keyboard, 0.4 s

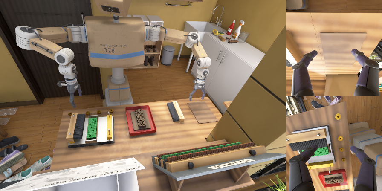R -372 704 684, 0 100 0, 3 0 100, 91, tips 0 -54 146, 0 53 147. L 511 809 879, 6 97 -24, 97 0 25, 95, tips 0 56 146, 0 -55 147. Base. Camera 1689, 6 68 73, 100 -8 0

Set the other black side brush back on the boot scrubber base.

L> a1 B -3 -104 -3.3
